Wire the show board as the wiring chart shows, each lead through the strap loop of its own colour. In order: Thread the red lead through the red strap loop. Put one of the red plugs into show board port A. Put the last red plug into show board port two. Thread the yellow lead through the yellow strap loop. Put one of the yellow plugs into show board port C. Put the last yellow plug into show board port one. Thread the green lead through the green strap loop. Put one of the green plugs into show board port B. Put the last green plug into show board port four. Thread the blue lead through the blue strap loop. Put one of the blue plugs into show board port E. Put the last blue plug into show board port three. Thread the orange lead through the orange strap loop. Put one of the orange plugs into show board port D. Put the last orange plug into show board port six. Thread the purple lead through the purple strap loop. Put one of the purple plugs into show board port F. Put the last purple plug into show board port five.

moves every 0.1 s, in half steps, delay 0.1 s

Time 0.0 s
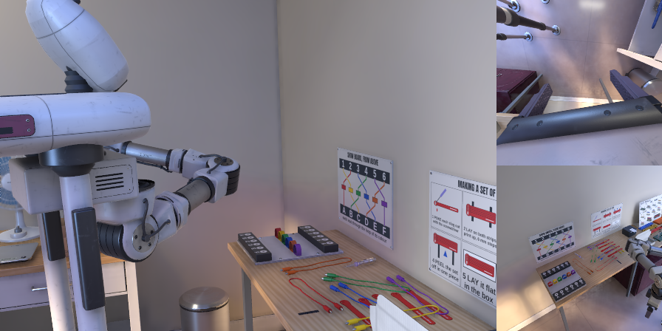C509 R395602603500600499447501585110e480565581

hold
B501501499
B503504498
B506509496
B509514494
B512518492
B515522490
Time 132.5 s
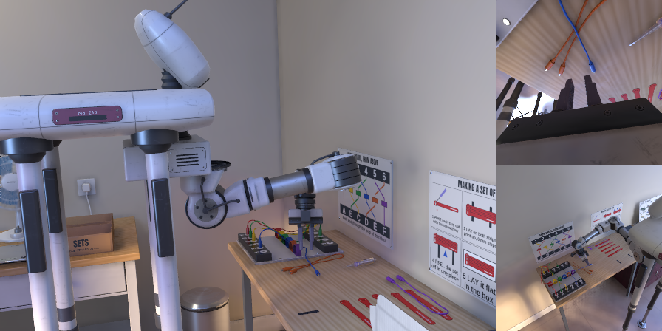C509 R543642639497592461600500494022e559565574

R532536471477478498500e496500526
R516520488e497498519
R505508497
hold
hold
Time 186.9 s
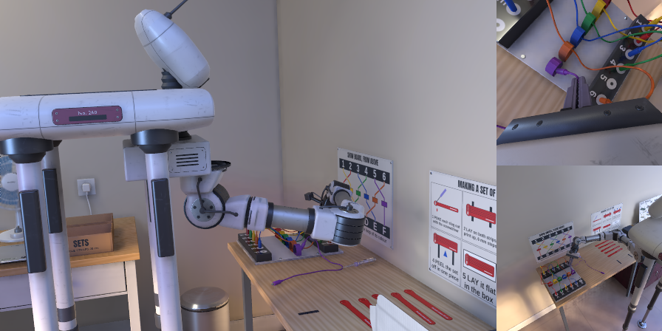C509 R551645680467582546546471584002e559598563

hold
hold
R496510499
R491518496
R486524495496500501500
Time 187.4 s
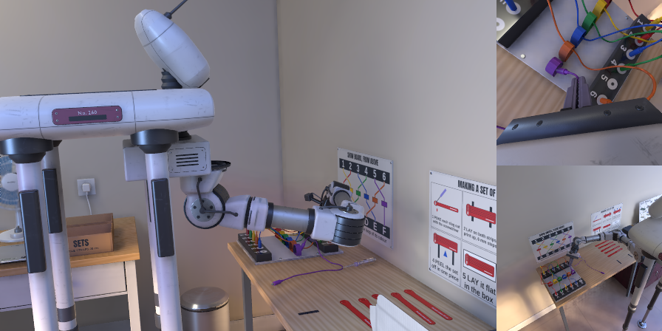C509 R551645680467582546546471584002e559599563

R487524497492500500500
R485524498487496499500
R485522498484494500500
R481518497481488499500
R478514495481484497500
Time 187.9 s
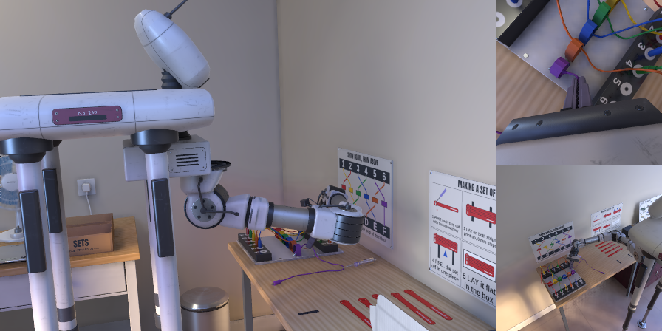C509 R547652679466586537544480587002e559599566

R478512495481482497500
R480510495483484498500
R489506497489490499500
R496502499
hold
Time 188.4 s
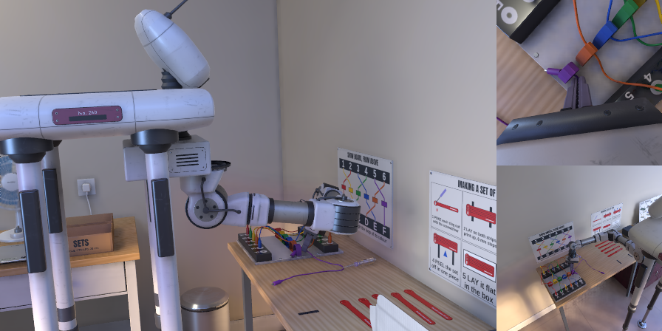C509 R543654678464591521533490594002e559595575

hold
hold
R500500500500500500512
hold
hold
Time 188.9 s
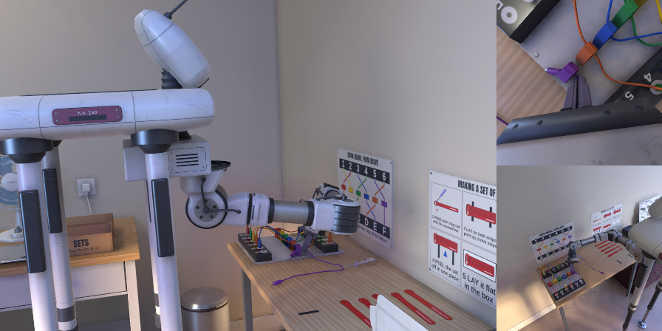C509 R543654678464591521533490594003e559595575

hold
hold
hold
R502488501500504500500
R507466502500514498500
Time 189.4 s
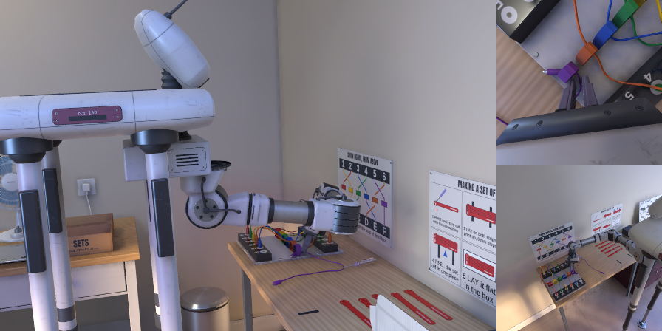C509 R543654678464591521533491594014e559595575

R504448501495538497500
R499442496491568496500
R489452490486592495500
R480470484482604494500
R475486482477610498500e500434506
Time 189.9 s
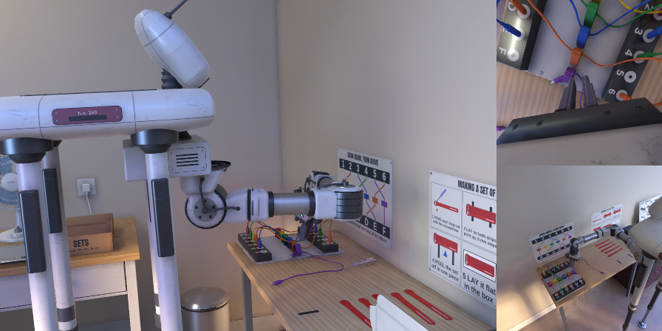C509 R543642677481594529574494567014e560585571

R473490482476612502500e496442524
R473492482474614504500e492448541
R472492480472614505500e490456550
R473498482473612509500
R478512485476604510500
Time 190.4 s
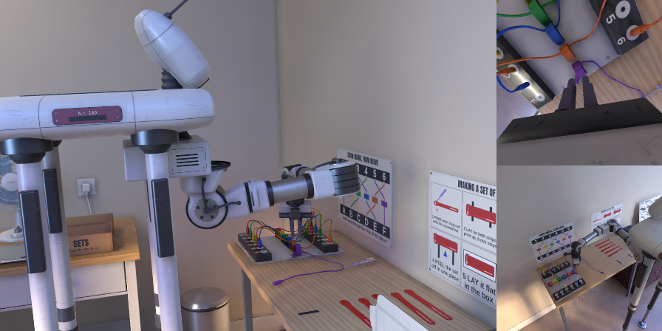C509 R536640673503599514597500477014e559570577

R484522487480588511500
R490520492485562508500
R495512495493538506500
R497506497497516503500
R500502498
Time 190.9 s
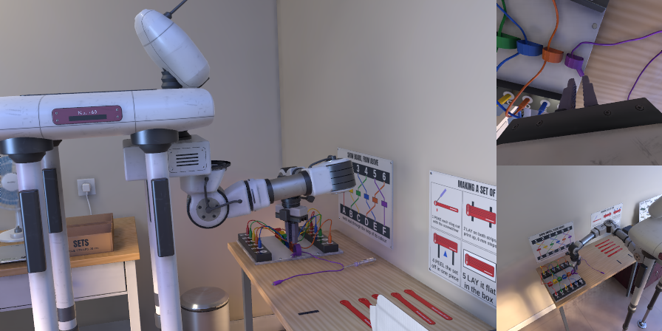C509 R533644670500600500568500427014e558569585

R500500500500500500500
hold
R500502500500498500506
R500514500500484500500
R501532498500468500500
R501542498500462500500
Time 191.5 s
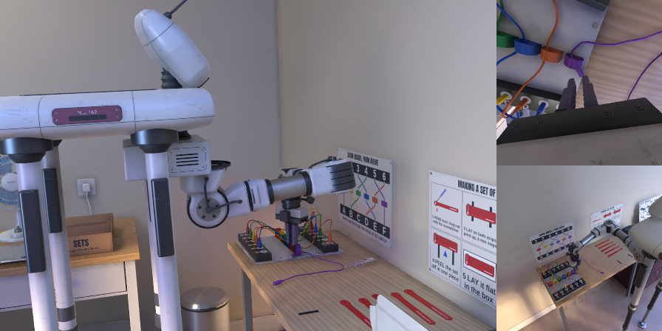C509 R533645670500600500573500431020e558570585

R501546498500468500500
R500540500500480500500
R502534500
R501520498
hold
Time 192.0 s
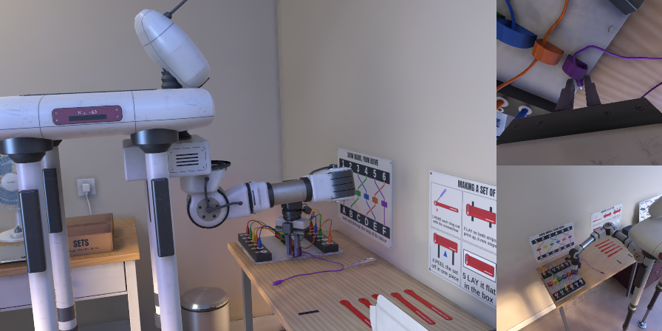C509 R533655670500600499585500447020e558575586

R500500500
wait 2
R500500500502500500480
hold
R500500500500500500500
hold
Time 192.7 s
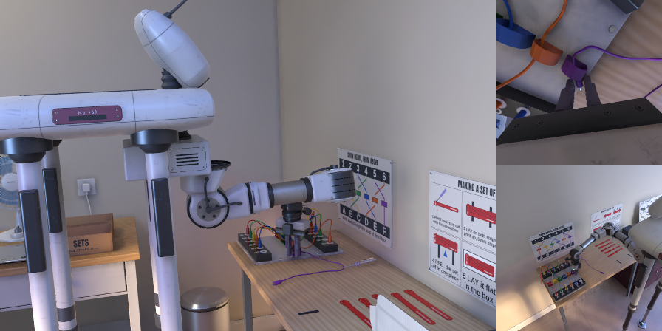C509 R533656670500600500584500446020e558576585

hold
hold
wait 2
R496500501500506500500
R490498502500520500500
R483498504500538500500
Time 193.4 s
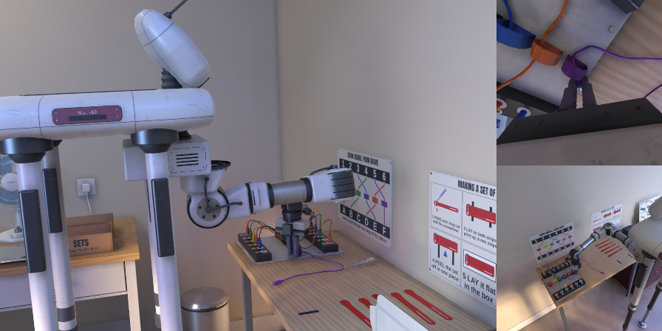C509 R533656670500600500584500445011e558576585

R475498506500554500500
R469498508500564500500
R467500508500568500500
R471502507500562500500
R479502505500546500500
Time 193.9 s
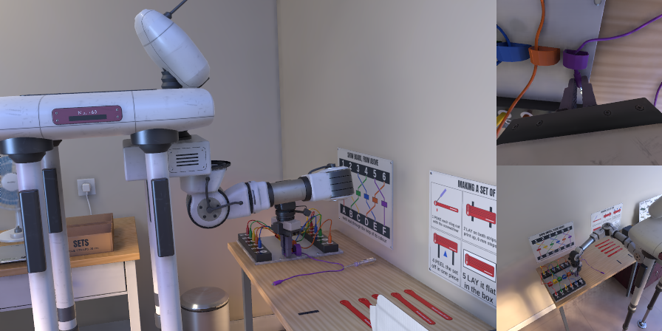C509 R527655671500600500551500414011e557575589

R486500503500528502500
hold
R498500500500504500500
hold
hold
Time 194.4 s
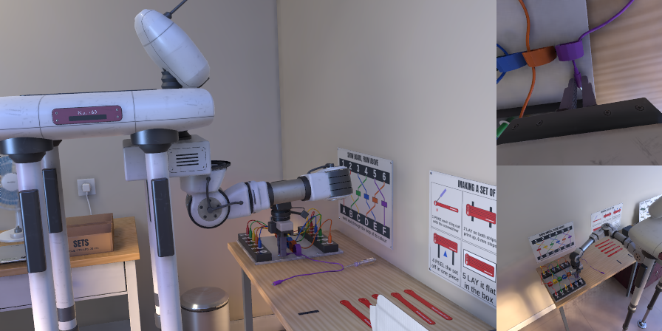C509 R524656672500600500530500405011e557575591

R502500500500500500510
R502500500500500500508
hold
hold
hold
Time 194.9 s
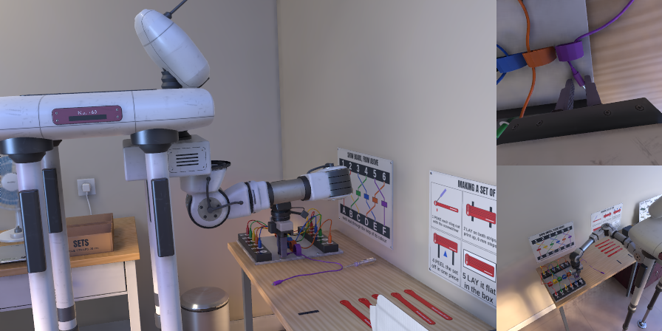C509 R524656672500600500530500404021e557575591

hold
R500498500499500502500
R500484502497500511500
R502468501493500522500
R509464502486500545500
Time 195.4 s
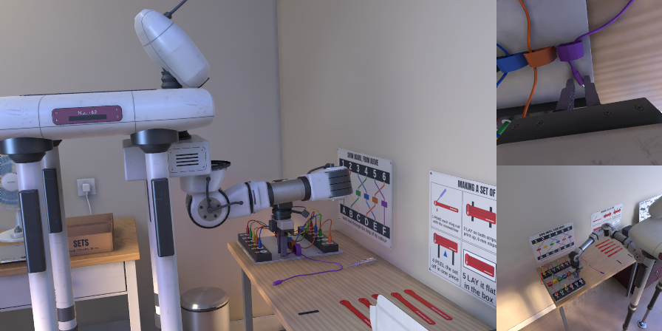C509 R524654673496600499530500404019e557575590

R511474501481500563500e501560498
R511486503481500563500e496568509
R507490502485498547500
R502494501492498527500
hold
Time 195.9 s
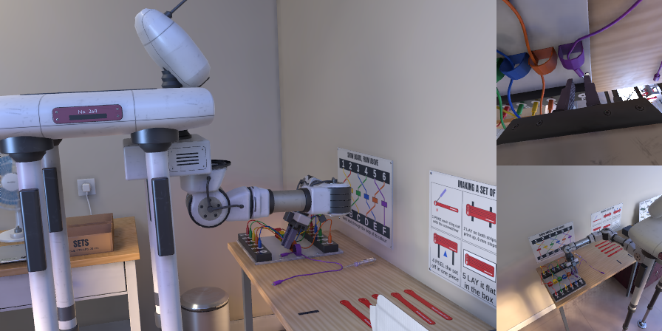C509 R526648673454588486530500405019e557586591

hold
hold
R500506500500488498500
R500516500498476499500
R498526500500466498500
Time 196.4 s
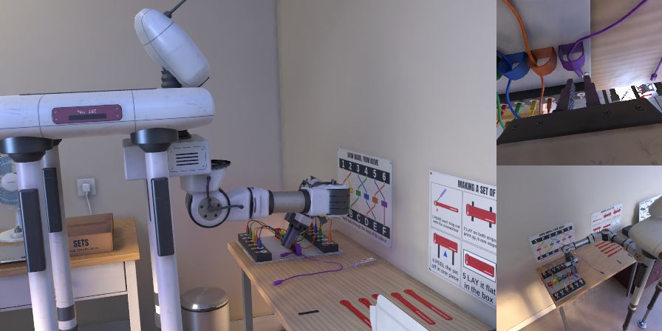C509 R526649673453587483535500406019e556588592

R500532500500464500500
R500530500500474500500
R500526500500486500500
R500516500
hold
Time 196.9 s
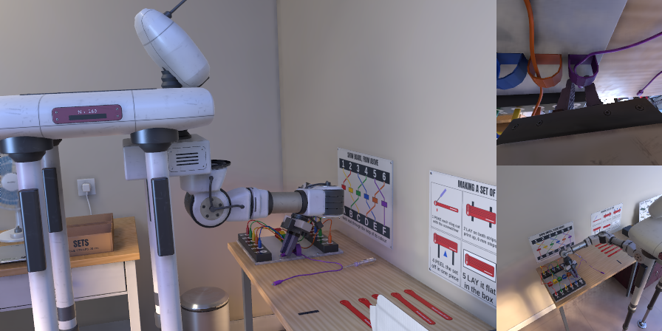C509 R526655673458587473553500415019e553590599

hold
R500504500500500500481
hold
hold
hold
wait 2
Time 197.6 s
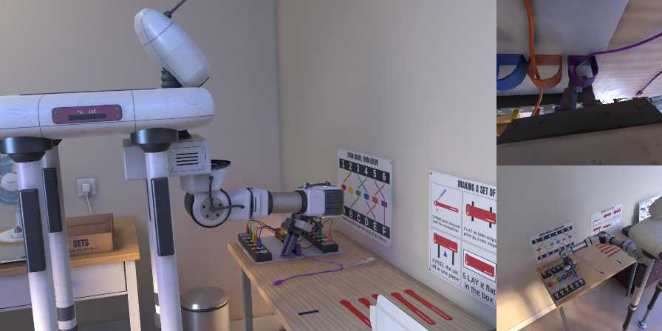C509 R526656673458587473554500416011e553590599

R496498499503502495500
R488484493509504485500
R479468489518504473500
R474454486525504461500
R470446489531506449500
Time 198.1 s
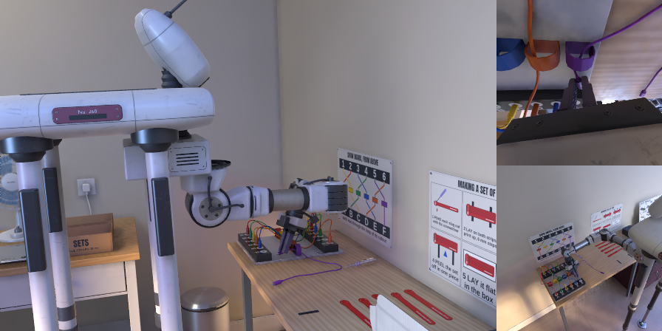C509 R523652671469593481552500415011e555586595

R467442494536508439500
R466440496540508430500e491398496
R464442497543510423500e475400525
R464456497542510419500
R466478496540510420500
